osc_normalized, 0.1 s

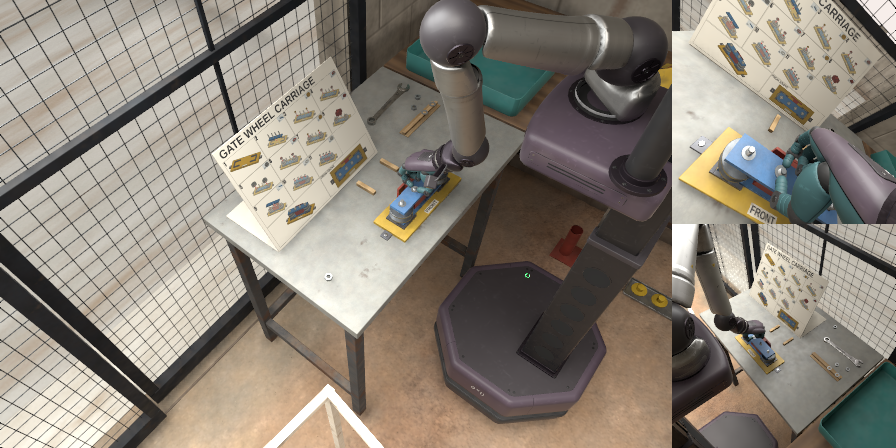R 359 170 869, 1 0 -100, 100 0 1, 6, tips 18 31 107, 18 60 109, 7 44 65, -10 42 58, -21 41 52. Base. Camera -75 898 1883, 42 -42 -81, -76 -65 -6

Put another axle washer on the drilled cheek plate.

[0.000, 0.000, -0.006, 0.000, 0.000, 0.000, 1.00, 0.000, 0.000, 0.000, 0.000, 0.000, 0.000, 0.000, 0.000, 0.000, 0.000, 0.000, 0.000, 0.000, 0.000, 0.000, 0.000, 0.000, 0.000]
